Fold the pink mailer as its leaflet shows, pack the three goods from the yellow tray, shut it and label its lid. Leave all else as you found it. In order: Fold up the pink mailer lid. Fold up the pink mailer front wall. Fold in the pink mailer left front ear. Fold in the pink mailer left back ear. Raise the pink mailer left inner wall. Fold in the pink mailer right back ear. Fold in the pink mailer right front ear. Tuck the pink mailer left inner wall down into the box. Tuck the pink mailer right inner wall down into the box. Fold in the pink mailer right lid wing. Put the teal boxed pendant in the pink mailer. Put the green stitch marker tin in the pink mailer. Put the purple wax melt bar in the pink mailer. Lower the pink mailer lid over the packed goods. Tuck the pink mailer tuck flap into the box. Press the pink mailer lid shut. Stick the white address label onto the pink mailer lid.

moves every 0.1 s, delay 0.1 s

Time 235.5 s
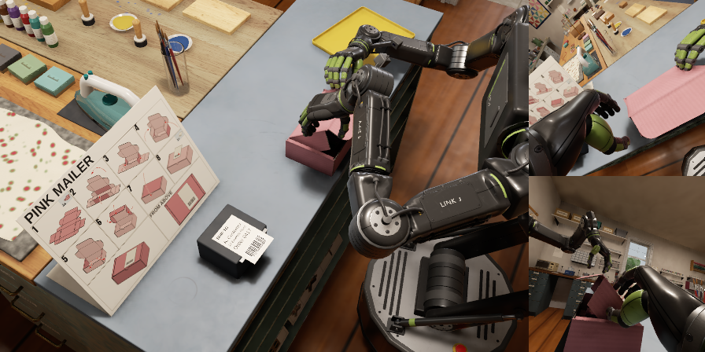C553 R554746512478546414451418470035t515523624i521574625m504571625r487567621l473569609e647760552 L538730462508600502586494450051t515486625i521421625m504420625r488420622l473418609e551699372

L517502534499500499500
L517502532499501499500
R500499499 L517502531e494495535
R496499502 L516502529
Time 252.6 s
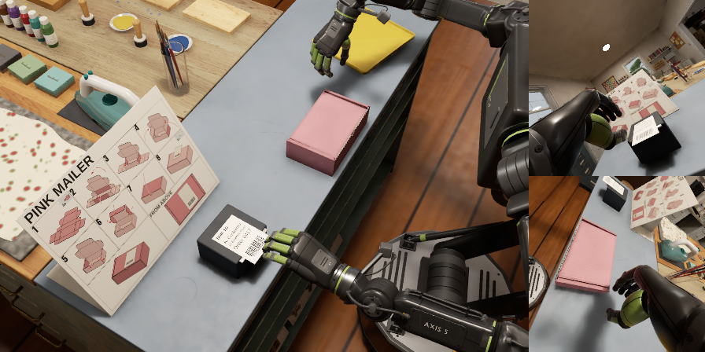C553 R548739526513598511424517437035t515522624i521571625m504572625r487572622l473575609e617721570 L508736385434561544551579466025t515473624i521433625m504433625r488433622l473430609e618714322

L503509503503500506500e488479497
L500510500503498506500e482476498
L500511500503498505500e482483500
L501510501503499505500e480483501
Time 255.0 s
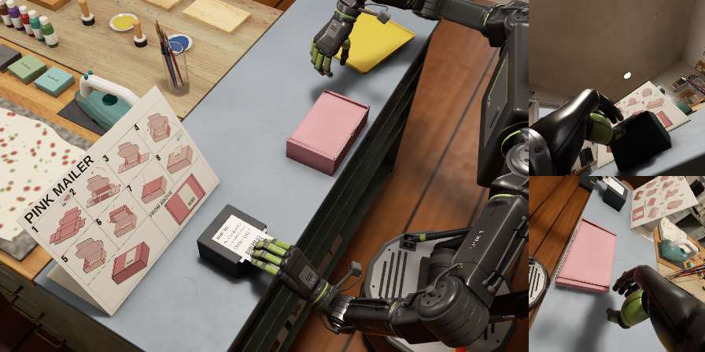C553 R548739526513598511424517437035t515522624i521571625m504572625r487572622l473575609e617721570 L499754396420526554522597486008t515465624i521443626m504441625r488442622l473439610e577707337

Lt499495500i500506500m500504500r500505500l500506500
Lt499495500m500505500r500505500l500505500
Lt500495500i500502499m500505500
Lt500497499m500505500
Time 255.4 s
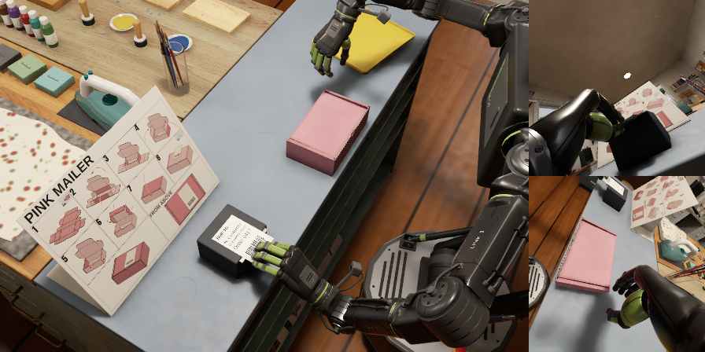C553 R548739526513598511424517437035t515522624i521571625m504572625r487572622l473575609e617721570 L500754396420526554521597486000t515461625i521447626m504447625r487448622l473447610e577707337

Lt500492497i499507498m500500499r500502499l500504500
Lt501486495i499510497m500500499r500503499
Lt502480492i499512496m500502498
hold
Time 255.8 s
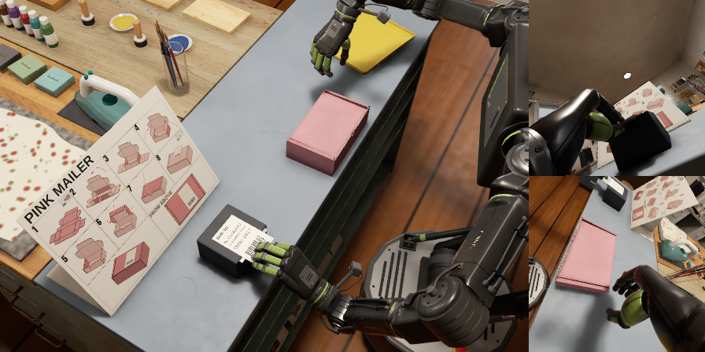C553 R548739526513598511424517437035t515522624i521571625m504572625r487572622l473575609e617721570 L500754396420526554521597486000t515460625i521449626m504447625r487449622l473450610e577707337

Li499512495r501503499
hold
Lr501504498
hold
L502497500t501482493
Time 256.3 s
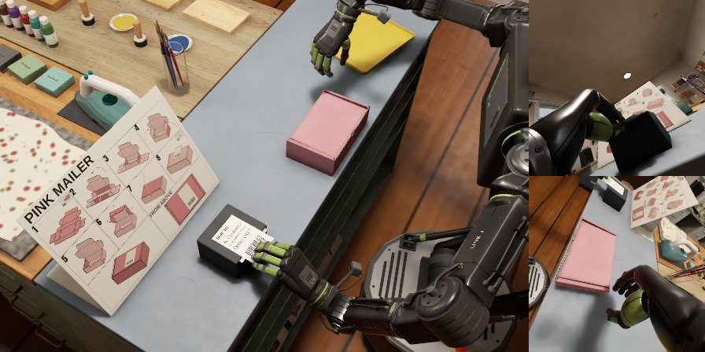C553 R548739526513598511424517437035t515522624i521571625m504572625r487572622l473575609e617721570 L499754396420526554521597486000t516460624i522449626m504448624r488449622l473451610e577707337

L503494499e508499494
L508488496e515498489
L514481492e525495483
L521471488m501504498r500501500e538491477
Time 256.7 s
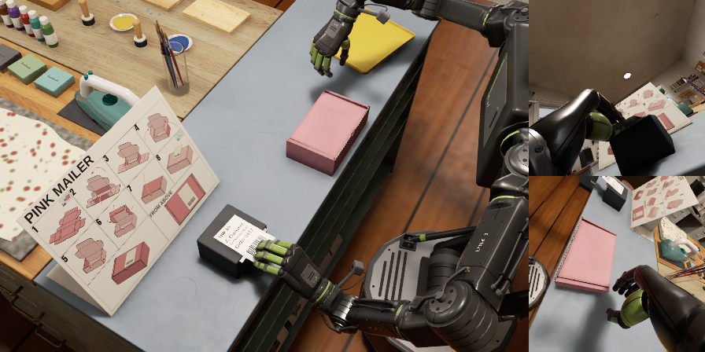C553 R548739526514598511424517437035t515522624i521571625m504572625r487572622l473575609e617721570 L501751395420526554522597486000t515459624i522449626m504447625r488451621l473451610e580706335

L526463485
L527458490498501497500
L526457501495501492500
L526468520495500492500
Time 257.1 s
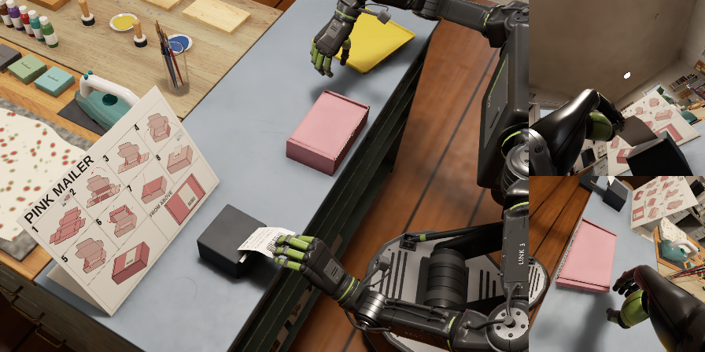C553 R548739525513598511424517437035t515522624i521571625m504572625r487572622l473575609e617721570 L512736390421530553525595483000t515459624i522449626m504446625r488452621l473451610e600701324

R501500501 L526485538
L523496548500500499500
L522500551500499499500
L522502551
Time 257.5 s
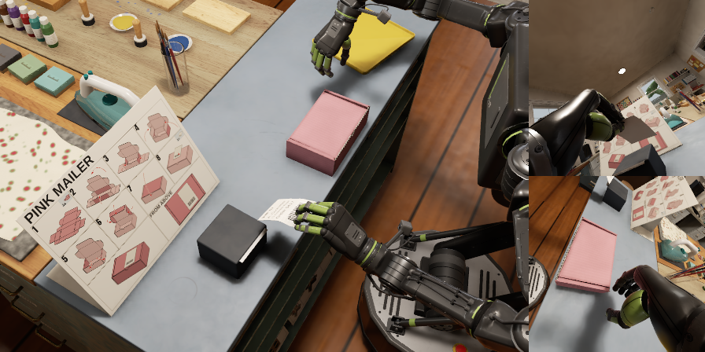C553 R548739526513598511424517438035t515522624i521571625m504572625r487572622l473575609e617721570 L524730409422537551531593480000t515459624i522449626m504446625r488452621l473451610e605699323

L523502550t503484493m500506497r500501500
L524502549500499501500
L524502550
L523502550e445520536
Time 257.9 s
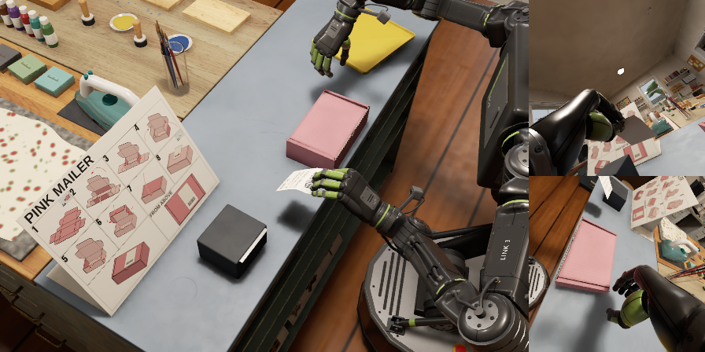C553 R548739526513598511424517437035t515522624i521571625m504572625r487572622l473575609e617721570 L533731427421536550531593481000t515459624i522449626m504447625r488453621l473451610e591703328

L522501550499500501500
L523501550499499501500
L524501550
L524501550
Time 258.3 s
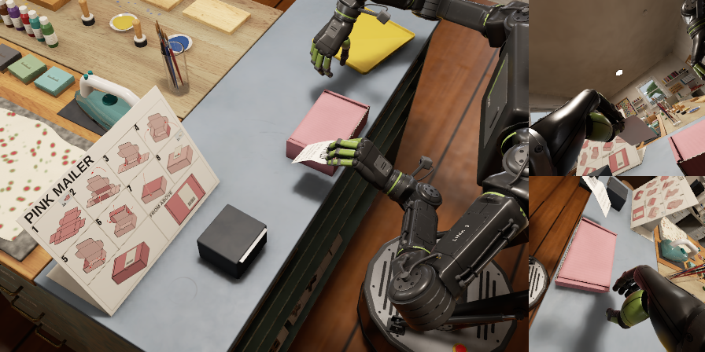C553 R548739526513598511424517437035t515522624i521571625m504572625r487572622l473575609e617721570 L544732452420535549530594482000t515459624i522449626m504447625r488453621l473451610e564718354

L523502550500499501500e472532568
L524502550e482533568
L524501551500500501500e498541560
L524501550e511545554
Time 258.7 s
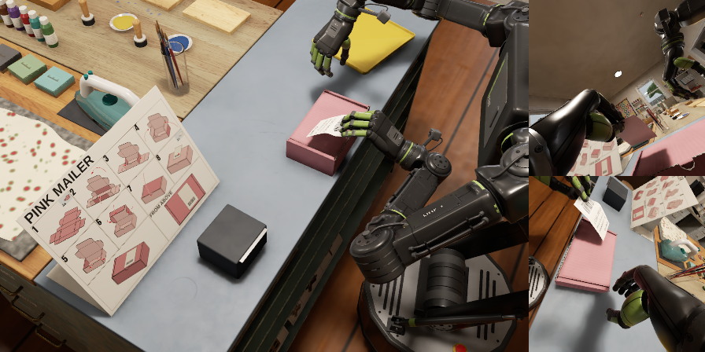C553 R548739526513598511424517437035t515522624i521571625m504572625r487572622l473575609e617721570 L554733474419535548530594482000t515459624i522449626m504447625r488453621l473451610e557734382

L524501548e519543551
L517500533e517529534
L507500513
hold
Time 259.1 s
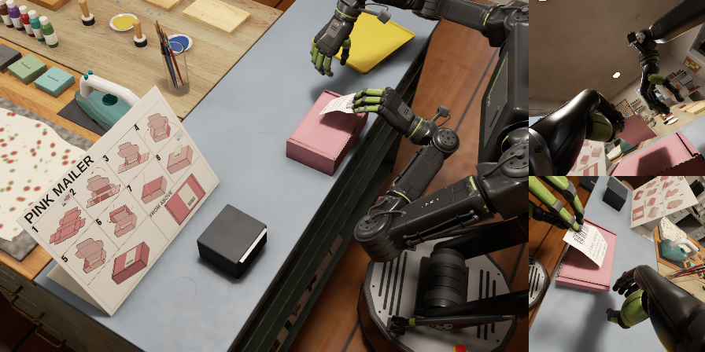C553 R548739526513599511424517437035t515522624i521571625m504572625r487572622l473575609e617721570 L561733488419535547530594483000t515459624i522449626m504447625r488453621l473451610e563747397

hold
hold
hold
hold
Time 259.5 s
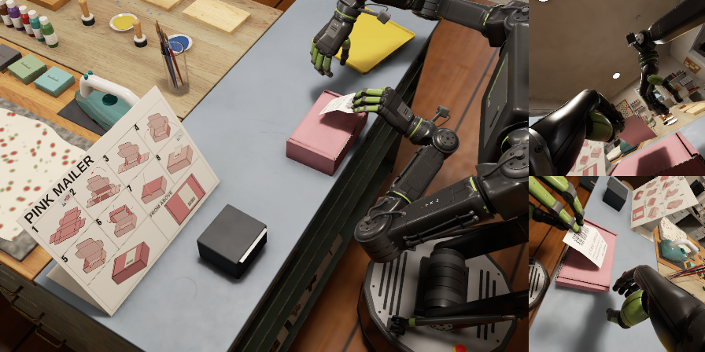C553 R548739526513598511424517437035t515522624i521571625m504572625r487572622l473575609e617721570 L560733488419534548530594483000t515459624i522449626m504447625r488453621l473451610e563747397

L501499498
Lt503484494i498512495r500501500
hold
hold
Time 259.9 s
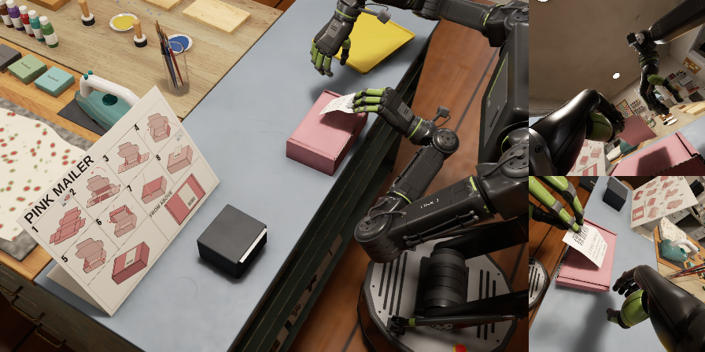C553 R548739526513599511424517437035t515522624i521571625m504572625r487572622l473575609e617721570 L560733488419534548530594483000t516459624i523450626m504447625r488453621l473451610e563747396

L499509497501499502500
L497518497502499504500
L496521498503500505500
L497520498502500504500
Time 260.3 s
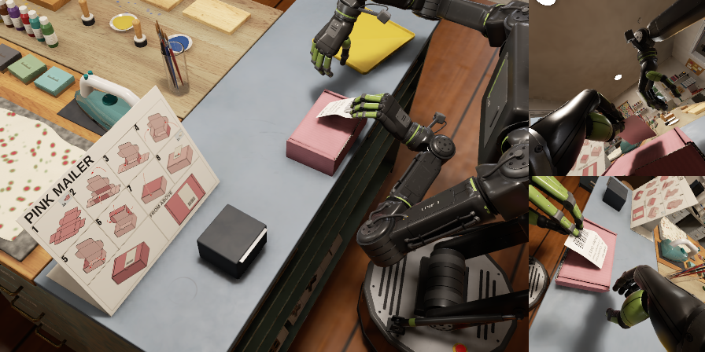C553 R548739526513599511424517437035t515522624i521571625m504572625r487572622l473575609e617721570 L559739487417529548525596485000t516459624i523450626m504447625r488454621l473451610e564749394

L498521499501500502500e504504499
L498520500501500502500e503503501
L499514500t503484494i497512495m501506496r500501500
L500508500
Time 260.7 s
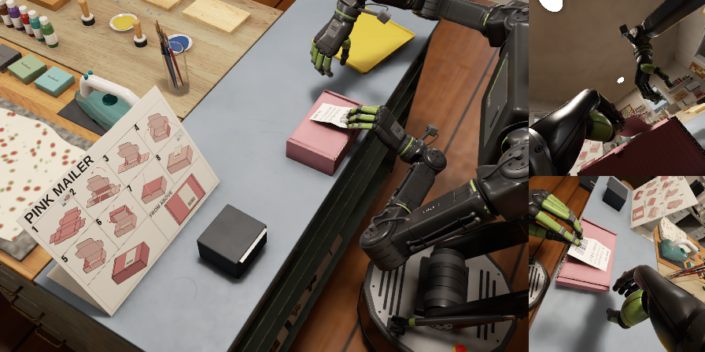C553 R548739526513599511424517437035t515522624i521571625m504572625r487572622l473575609e617721570 L558747488417526549522597487000t516459624i523450626m504447624r488454621l473451610e566750393

L500505499
L500504499
L500503499
L501501499
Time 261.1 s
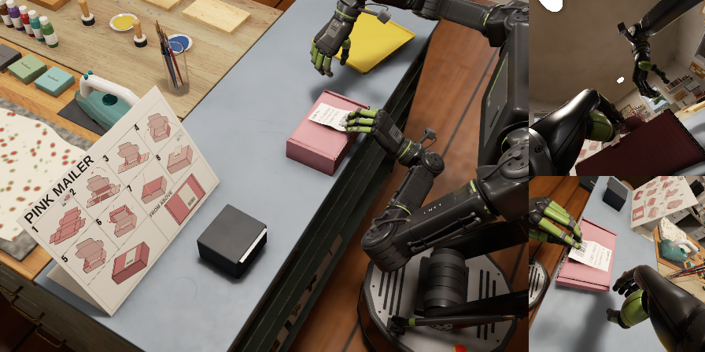C553 R548739526513599511424517437035t515522624i521571625m504572625r487572622l473575609e617721570 L558750488417526549522597487000t516459624i523450626m505447624r488454621l473451610e567751393

L501500499
hold
hold
hold
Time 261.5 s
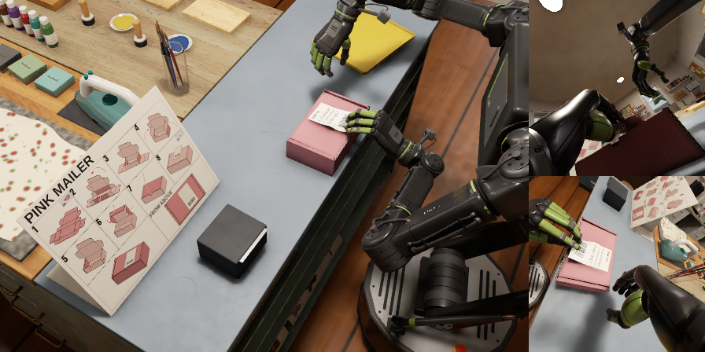C553 R548739526513599511424517437035t515522624i521571625m504572625r487572622l473575609e617721570 L558750488417526549522597486000t516459624i523450626m505447624r488454621l473451610e567751393

hold
R500498498
R500498497 Lt504483494i496513495m500505498
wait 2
R501499499 Li500512496
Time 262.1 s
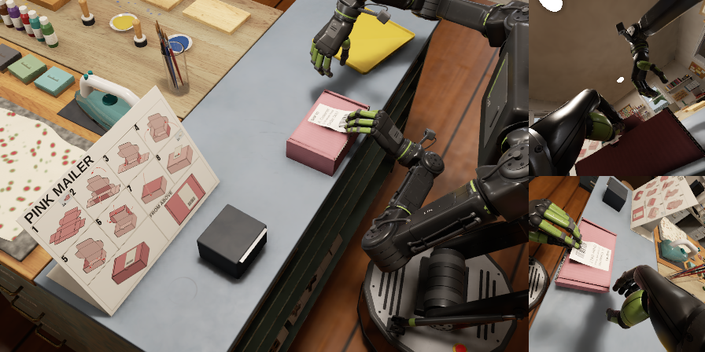C553 R548739526513598511424517437035t515522624i521571625m504572625r487572622l473575609e617721570 L558750488417526549522597486000t515459624i518449626m505448624r488454621l473451610e567751393

hold
R499501489
R496503471 L500499500
R493505458 L500499501501501500500
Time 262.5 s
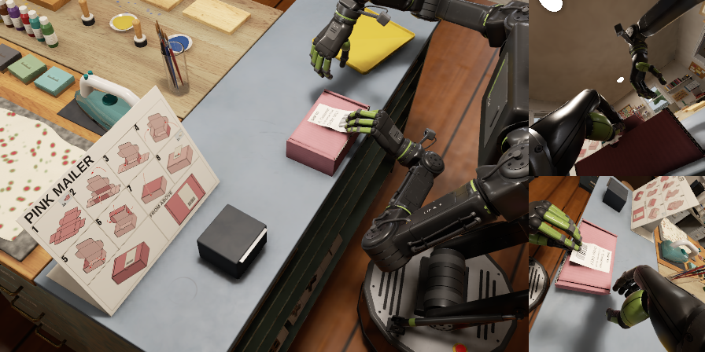C553 R547740520514598511424517437035t515522624i521571625m504572625r487572622l473575609e614722567 L558750488417526549522597486000t516459625i519450625m505448624r488454621l473451610e567751393

R492505454 L500499501501502500500
R493511459
R495521468
R498523480500499501500
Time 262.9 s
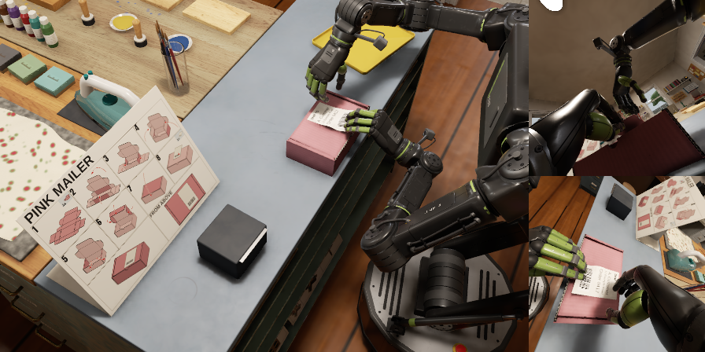C553 R544745504514598511424518437035t515522624i521571625m504572625r487572622l473575609e606724561 L558750489418526550522597487000t516459625i519450625m505448624r488454621l473451610e566751393

R500516491
R501511498
R501509500
R502509500
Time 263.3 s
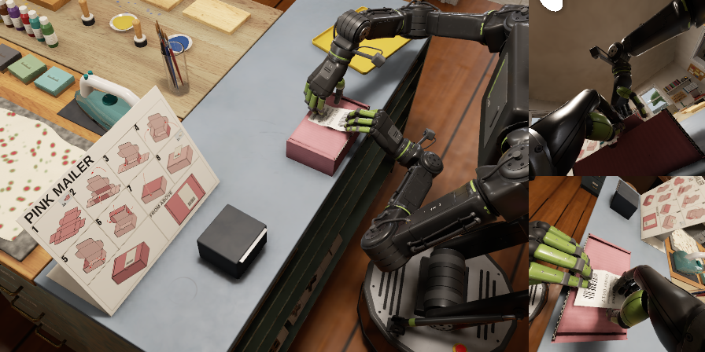C553 R543752501513599511424517437035t515522624i521571625m504572625r487572622l473575609e606729558 L558750489418526550522597487000t516460625i519450625m505448624r488454621l473451610e566751393

R502513500i500502501m500501501
R503514501501500498500i501503502
Ri501505502m500504502
R504513502i501507503m500505503 Lt503483493
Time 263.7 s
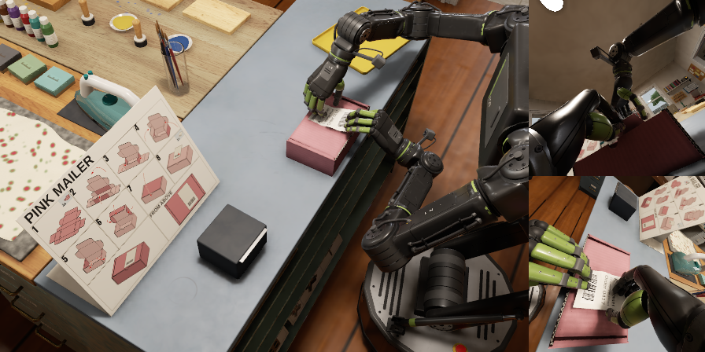C553 R542752500511599510424515437031t515521624i521567624m504568624r487572622l473575609e607730558 L558750489417526550522597487000t516460625i519450625m505448624r488454621l473451610e566751393

Ri501508503m500506503
Ri501510503m500507503
Ri501511503m500508503 L500498500499500498500t501491497i500505498m500502499
R504514502i501512503m499509503 L500496500497500494500t501500500i500499500m500500501
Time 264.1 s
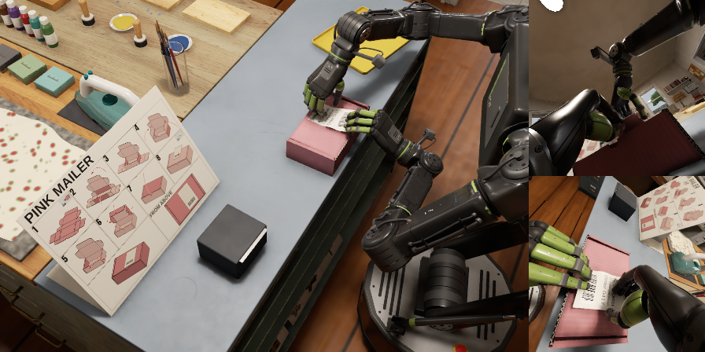C553 R542752500511599510424514437031t515521624i521567624m504568624r487572622l473575609e607730558 L558750489418526550522597487000t516460624i519450625m505448624r488454621l473451610e566751393

L499494501495500492500t500502500i500497501m500497500r500497500l500497500
Ri501513502m499510503 L499494501494501491500t500504500i499494501m500495500r500495500l499495500
Ri501514502 L499496501496501493500t500509499i499486500m500490500r499485501l500487500
Ri501515502m500510503 Lt501509499i501488500m500493501r500488500l500490500
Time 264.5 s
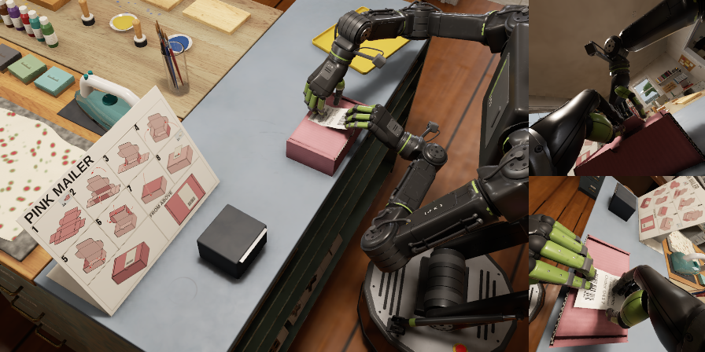C553 R543752501510599509424514437032t515521624i521568625m504570625r487572622l473575609e607730558 L557748489422539548533592480003t515464625i519447626m505445624r488451621l473447610e566750393

L500499499t501507499m499495501r500492500l500493500
Ri502516502m500511503 L501499499i502497499r500495500l500495500
Ri502517502 Lm499499501
L502499499t500499500
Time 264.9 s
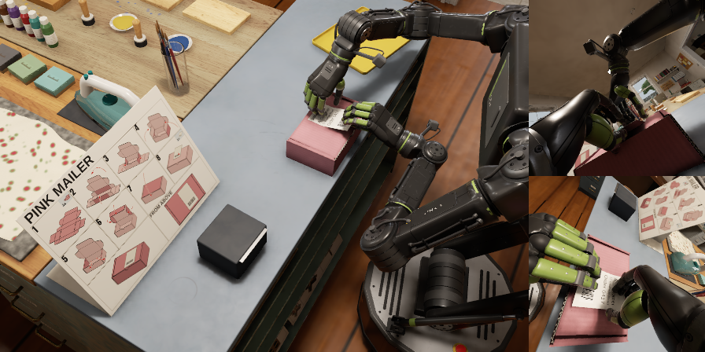C553 R543752501510599510424514437033t515521624i521568625m504570625r487572622l473575609e607730558 L557748489422540548534592479020t515473624i521437625m504438625r487438621l473436610e565749393

Ri501518501m499511503 Lm500499500
Rm499511503 L502500498t501497500
Ri501519501m499511503
Rm499511503 Lt501497499
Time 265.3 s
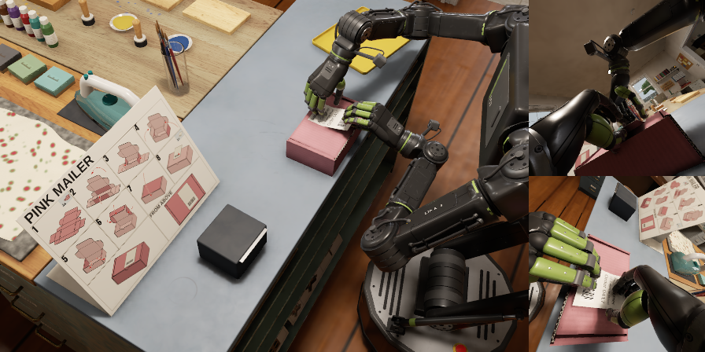C553 R543752501510599510424514437034t515521624i521570625m504571624r487572622l473575609e607730558 L558748489422540548534592479019t515472624i521437625m504438625r487438622l473435610e565750393

Ri502519502 Lt501497499
Rm499511504 L501500498
Ri502520502 Lt501497500
Rm499511504
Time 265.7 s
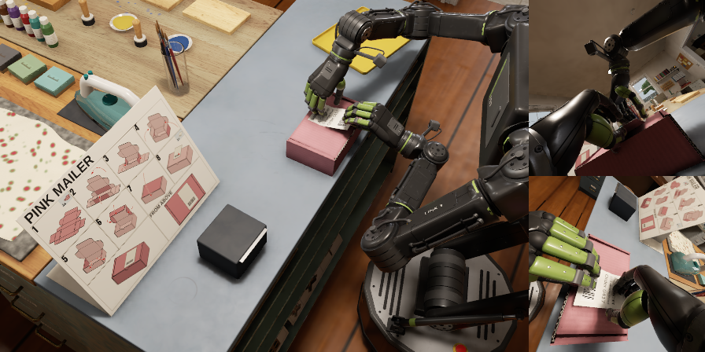C553 R543752501510599510424514437035t515521624i521570625m504572625r487572622l473575609e607730558 L558748489422540548534592479018t515470624i521437625m504438625r487438622l473435610e565750393

hold
Ri502520501m499511504 L501500499
Ri502520501
Ri502521501
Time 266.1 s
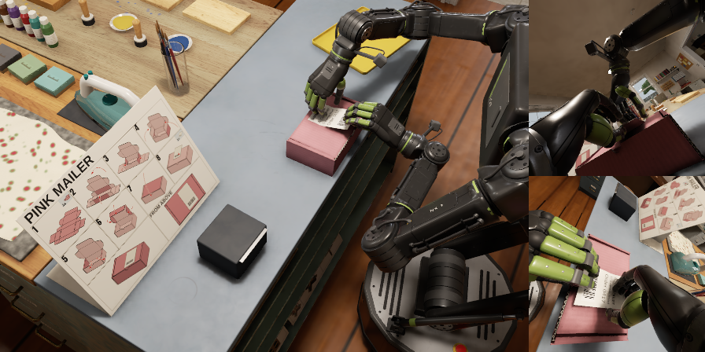C553 R543752501510599510424514437035t515521624i521571625m504572625r487572622l473575609e607730558 L558748489422540548534592479016t515469624i521437625m504438625r487438622l473435610e566750393

L500500498
hold
L500500498
Ri502521501 Lt500499500
L500500499t499500500
Rm500511504 L500500499
Ri501522501 Le498498502
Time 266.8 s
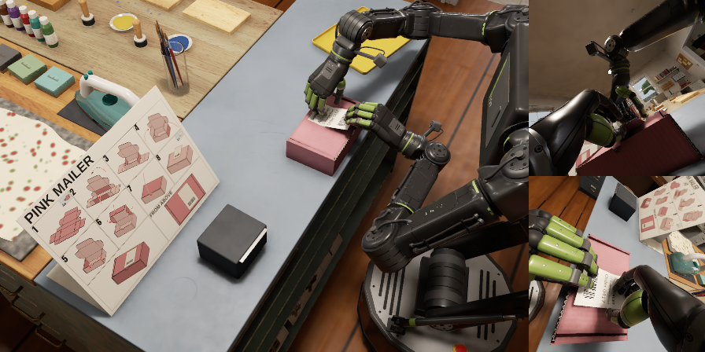C553 R543752501510599510424514437035t515521624i521571625m504572625r487572622l473575609e607730558 L559748489422540548534592479016t515469624i521437625m504438625r487438622l473435610e566750392

hold
L498500499
L498500499
hold
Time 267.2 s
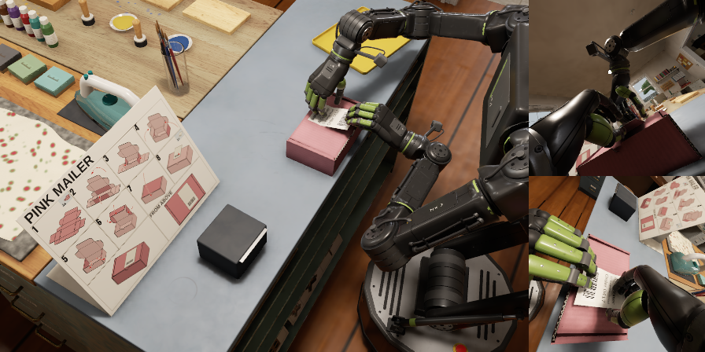C553 R543752501510599510424514437036t515521624i521572625m504572625r487572622l473575609e607730558 L559748488422540548534592479016t515469624i521437625m504438625r487438622l473435610e565749393

hold
hold
L496501499
L495501499
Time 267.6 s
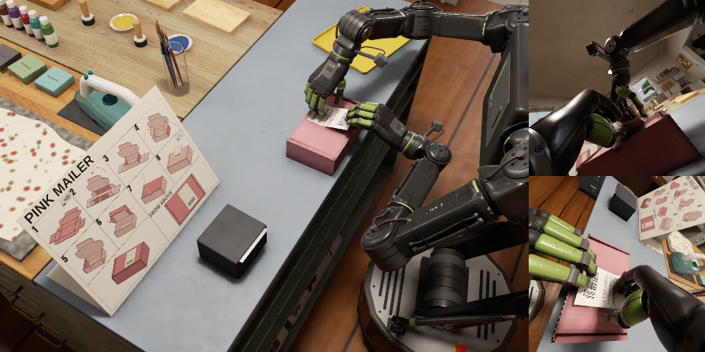C553 R543752501510599510424514437036t515521624i521572626m504573625r487572622l473575609e607730558 L559748488422540548534592479016t515469624i521437625m504438625r487438622l473435610e565749393

hold
Rm500510503
hold
Ri500520501
L499500498
Rm500509503 L503500496
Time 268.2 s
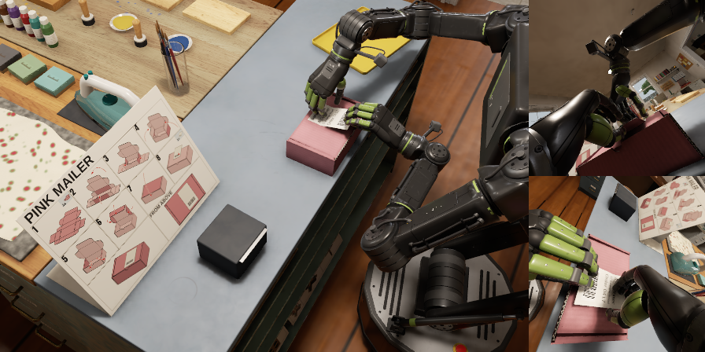C553 R543752501510599510424514437036t515521624i521572626m504573625r487572622l473575609e607730558 L559748488422540548534592479016t515469624i521437625m504438625r487438622l473435610e565749392

L504501496
L502501497
hold
hold
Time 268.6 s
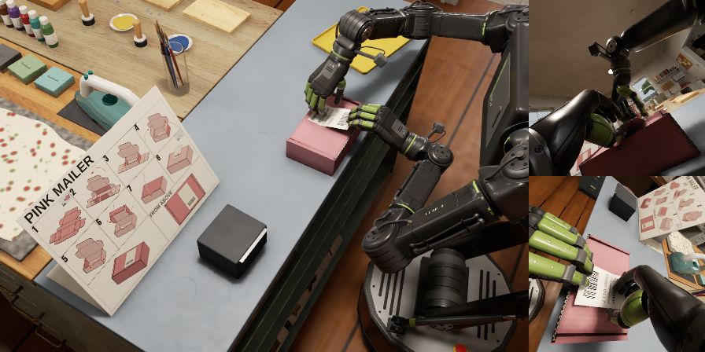C553 R543752501510599510424514437036t515521624i521572626m504573626r487572622l473575609e607730559 L560748487422540548534592479016t515469624i521437625m504438625r487438622l473435610e566750392

R502510501 L505500493498498498500t500498500i500502500m500502500r500502500l500502500
R504503503 L512498487497497496500t501496499i500501500m500501500
R504498503 L508492491497498495500t500498500i500502500m500502500
R505494502i500511499m500504501 L499487499497500494500t501495499i500502500
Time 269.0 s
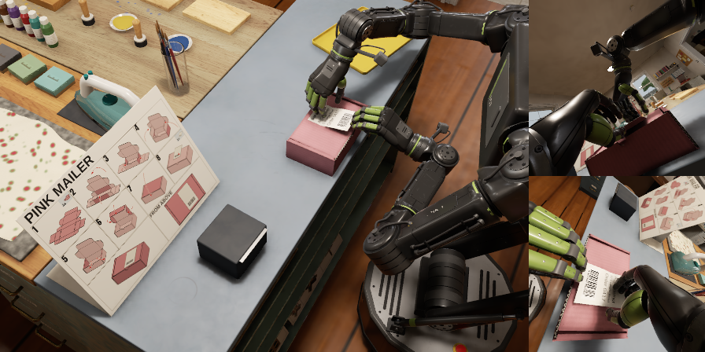C553 R544751502512599510424516437044t515521624i521583627m504577627r487572622l473575609e607729559 L563748484423544545538590478013t515466624i521438625m504439625r487439622l473437610e567752392

R507495497i500503499m500501500 L493488504497500494500t500502500i500499500m500499500
R510496491i500488499m500495498 L492492505497500494500t500496499i500502500m500501500
R513498487i500484499m500493497 L491496505497500495500t500502500i500500501m500500501e493492505
R512500488i500485499m500493498 L490498505497500495500i500501500m500501500
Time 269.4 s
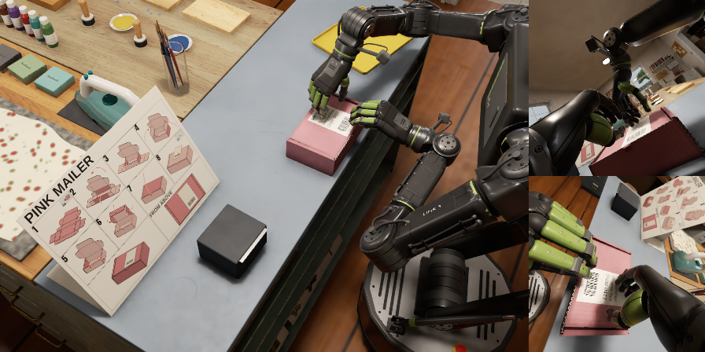C553 R547749500513598511424517437044t515521624i521583626m504577627r487572622l473575609e607729559 L560744485427554543546584473010t515464623i521440625m504439625r487439622l473437610e565749394

R507504493 L488501506497500494500t500503501
R502507497 L489504506497500494500
R501508499 L491509505497500495500
R501508500 L494513504498500496500
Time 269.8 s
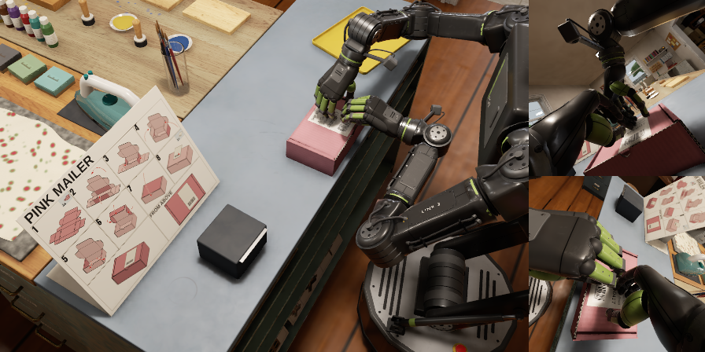C553 R549752497513598511424518437036t515521624i521572625m504572625r487572622l473575609e607730559 L555746488432562540553579469012t515467624i521440625m504440625r487439622l473437610e563747394

R502510500 L497513501
R502512501i500501501 L499511499499500499500
R503512501m500503501 L500511499
R503512502i500503502m500505501 L500511500
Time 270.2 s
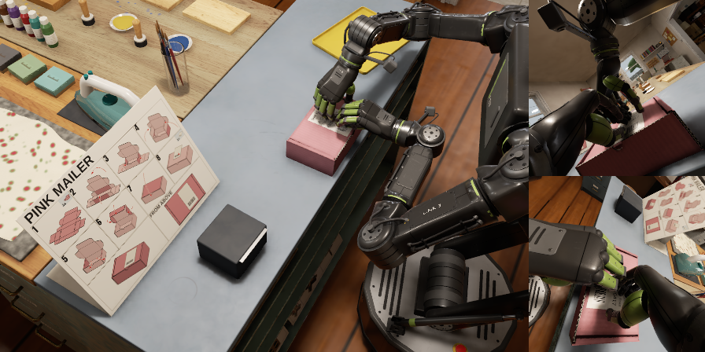C553 R549752497511599510424515437033t515521624i521569624m504568624r487572622l473575609e608731559 L554751489434564539556577468010t515465624i521440625m504440625r487439622l473437610e564748393

Ri500504502m500505502
Ri500505502m500506502 L499506500t500508502
Ri501506502 Lt500511503
Ri501507502m500506502 Lt499513503
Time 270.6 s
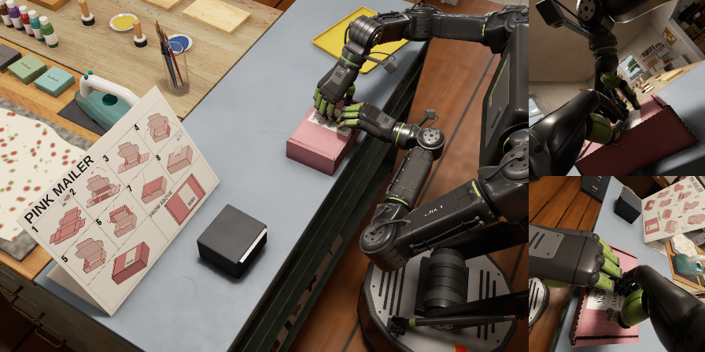C553 R549752497511599510424515437033t515521624i520568624m504570624r487572622l473575609e608731559 L554753489434564539555577468003t515458622i521440625m504440625r487439622l473437610e565749393

Lt499515504
R503513502i501508502m500507502 L498505501t499517504
Ri501509502 L498506501t499518504
R503514502 L498507500t500520504
R503515502i501510502m500507502 L498508500t500521505
Rm500507503 Lt500523505
Ri501511502 Lt500524505
Rm500507503 Lt500526504
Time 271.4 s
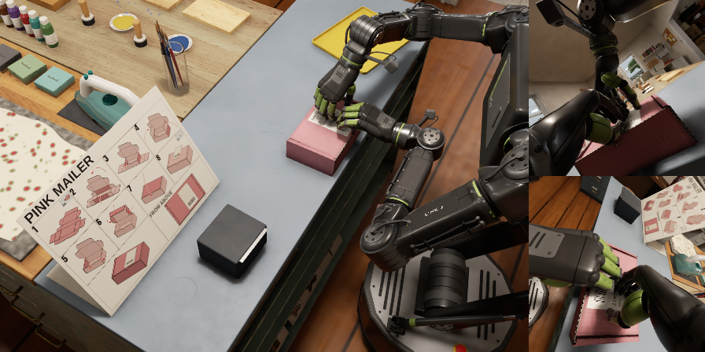C553 R549752497510599510424514437034t515521624i521569625m504571625r487572622l473575609e609731559 L554753489433564539555577468005t515460622i521440625m504440625r487439622l473437610e565749393

Ri501511502m500508503 Lt500528504
Ri501512502 Lt500529504
Lt500530504
Ri502513502 Lt501531504
Rm500508503 Lt501532504
Ri502514502 L499510500t501533504
Lt501535504
Lt501535503
Ri501515502m500509503 Lt501536503
Lt501537503
Lt501538502
Ri502516502 Lt501539502
Rm499508503 Lt501539502
hold
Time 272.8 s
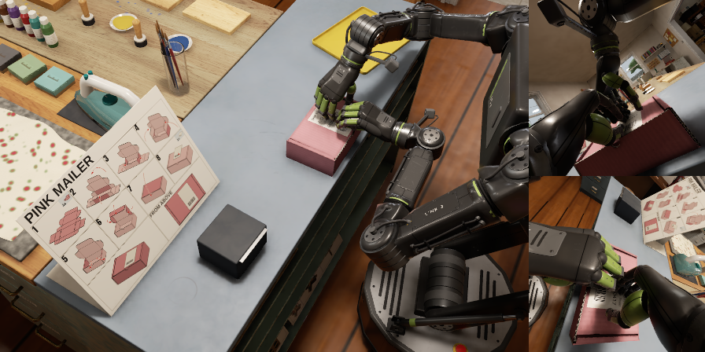C553 R549752497510599510424514437035t515521624i521570625m504572625r487572622l473575609e609731559 L554752489433563539555578469008t515463623i521440625m504440625r487439622l473437610e565749393

hold
Ri501516501m499508503 Lt501539502
Ri502517501
hold
Lt502539502
hold
Ri502518501
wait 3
R501511502i502518501 L500502500
R501505503 L499490498t502540501i500498500m500498500r500498500l500498500e494493502
R500500504 L493477488499500499500t502536501
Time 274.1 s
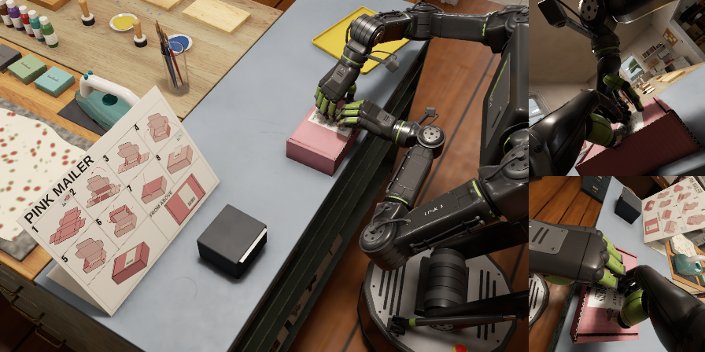C553 R550752497511599510424515437038t515521624i522575626m504574626r487572622l473575609e609731559 L554750489433564539555577468016t516471625i521440625m504440625r487439622l473437610e564749393

R499495506r500501500 L486469477t500533498i500492500m500492500r500492500l500493500
R500486515i500506500m500503501 L481468466t498518497
R503476525t500499500i499510498m500500499r500504500l500503500 L480472461t498505499i500489500m500489500r500489500l500489500
R508475532t501504499i498501499m501495497 L482477462t498493501i500496500m500494500
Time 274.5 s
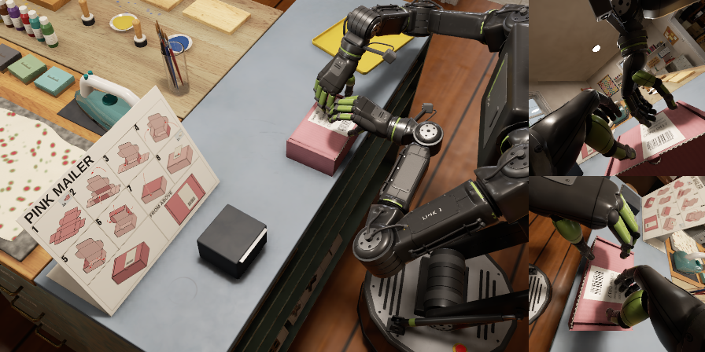C553 R550746504513598511424517437048t515521624i523590626m504579628r487573622l473575609e610727562 L546737476434565538556576468061t517507623i521431625m504431625r487431622l473429610e560738380

R510480536t501507499i498497500m500495498 L484480467t498487501i500494500m500495500
R510483538t500503499i499492500m500497498r500502500l500502500 L489486478t499487500i500497500
R510484539t500493501i500493500m500504500r500505500l500505500 L494493488t500489499
R509486536t499486501i500494500m500507500r500506500l500505500 L497497495t500488500m500499500
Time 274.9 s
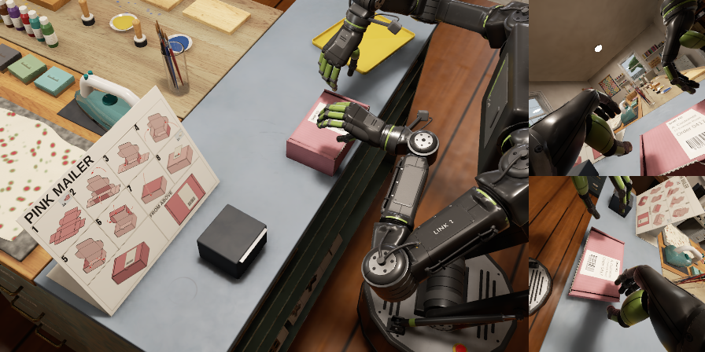C553 R554739518513599511424517437040t516526623i521586626m504574625r487577622l473579609e616723568 L541731466434564539556577468053t515494624i521426625m504426625r487426622l473423610e561731367

R508488531l500505500 Lt500496500i500501500m501500500
R506492520i500498500 Lt500491500i500505500m500502500
R503495510 Lt500498500i500499500m500499500
R502498503 Lt500491500i500502500m500501500
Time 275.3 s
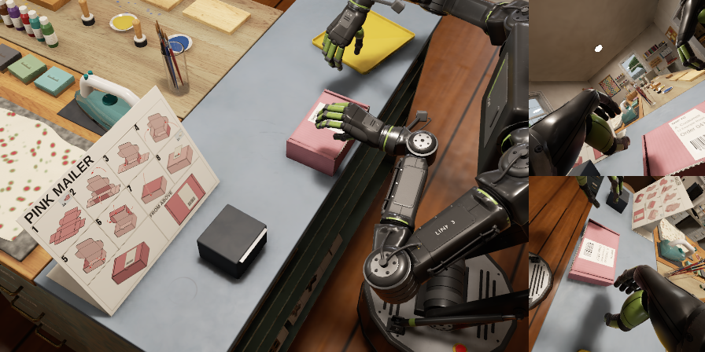C553 R556735530513599511424517437054t515513624i521582626m504581625r487582622l473585609e624720574 L540731465434564538556577468041t515484624i521428625m504427625r487426622l473423610e561730366

R501499500 Lt500497500i500497500m500499500
R501499499 Li500499500
L501499499
hold
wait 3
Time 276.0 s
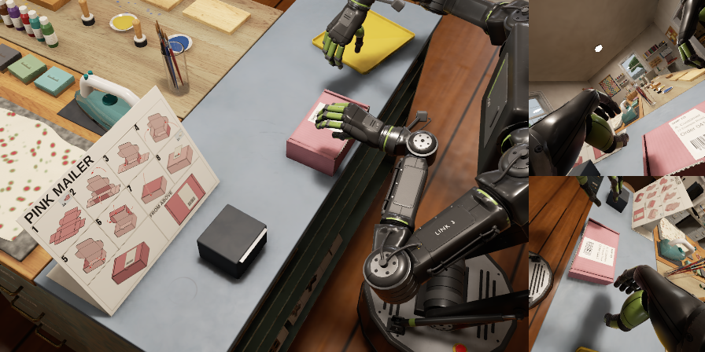C553 R556734531513598511424517437054t515512624i521582625m504581625r487582622l473585609e624719574 L540731465434564538556577468040t515481624i521426625m504426625r487426622l473423610e561730366

L502499500e498497501
L503499500
hold
hold
R501499500
